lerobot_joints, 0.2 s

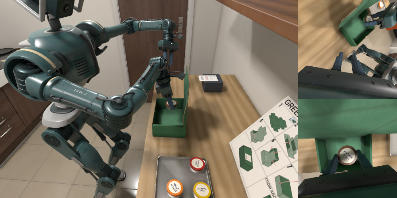R joints 73 13 -79 92 59 -91 66, 488 14 920, 27 3 -96, 17 -99 1, 56. L joints 85 67 -80 99 113 -80 -17, 456 267 1013, 2 -48 -88, -74 -59 31, 26. Torso joints 398. Base. Camera 522 -664 1417, -17 80 -57, 98 16 -6
{"right_j1.pos": 73.4, "right_j2.pos": 12.8, "right_j3.pos": -79.5, "right_j4.pos": 92.0, "right_j5.pos": 59.2, "right_j6.pos": -91.4, "right_j7.pos": 65.7, "right_grip.pos": 51, "left_j1.pos": 85.0, "left_j2.pos": 67.3, "left_j3.pos": -79.7, "left_j4.pos": 99.3, "left_j5.pos": 113.0, "left_j6.pos": -79.7, "left_j7.pos": -16.9, "left_grip.pos": 24, "t1.pos": 397.8, "forward.pos": 0.0, "left.pos": 0.0, "turn_left.pos": 0.0}

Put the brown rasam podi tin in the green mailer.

{"right_j1.pos": 71.8, "right_j2.pos": 5.3, "right_j3.pos": -81.2, "right_j4.pos": 82.5, "right_j5.pos": 56.8, "right_j6.pos": -87.0, "right_j7.pos": 61.6, "right_grip.pos": 46, "left_j1.pos": 85.0, "left_j2.pos": 67.3, "left_j3.pos": -79.7, "left_j4.pos": 99.3, "left_j5.pos": 113.0, "left_j6.pos": -79.7, "left_j7.pos": -16.9, "left_grip.pos": 24, "t1.pos": 397.8, "forward.pos": 0.0, "left.pos": 0.2, "turn_left.pos": 0.0}
